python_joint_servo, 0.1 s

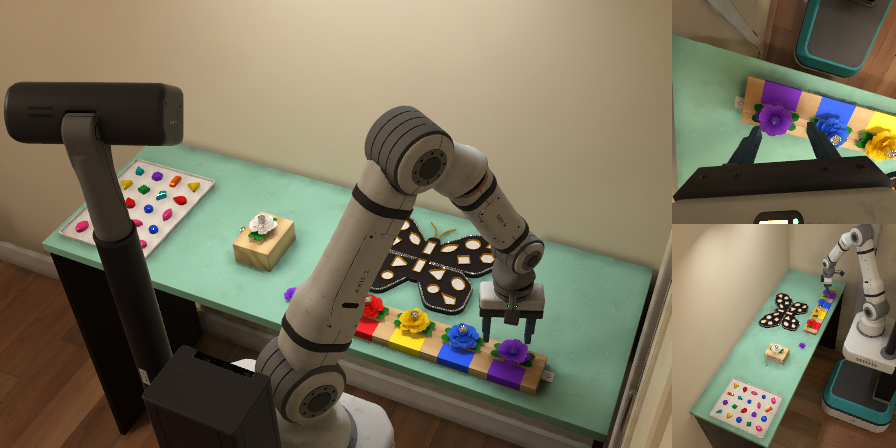R joints 34 25 125 0 31 -53, 413 -235 79, 0 0 -100, -35 94 0, 65. Torso joints 462. Base. Camera -612 -449 1267, 66 36 -66, 44 -90 -5
arm.servo_j([0.585, 0.428, 2.174, -0.008, 0.536, -0.932])
arm.gripper.move(0.065)
torso.move(0.462)
base.move(0.000, 0.000, 0.000)

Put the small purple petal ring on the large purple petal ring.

arm.servo_j([0.488, 0.359, 2.243, -0.008, 0.539, -0.836])
